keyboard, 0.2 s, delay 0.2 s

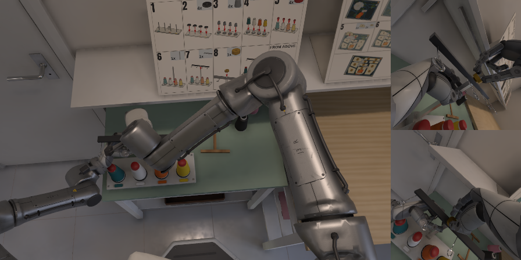R -185 867 378, -1 100 0, -27 0 96, 13, tips 16 36 134, 25 65 136, 7 64 134, -11 43 71. L -191 948 379, 100 0 8, 8 1 -100, 6, tips 16 -36 134, 26 -59 135, 7 -59 134, -11 -47 60. Base. Camera 1884, 0 91 41, 100 0 0

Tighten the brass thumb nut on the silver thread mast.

R> e21 L> x6
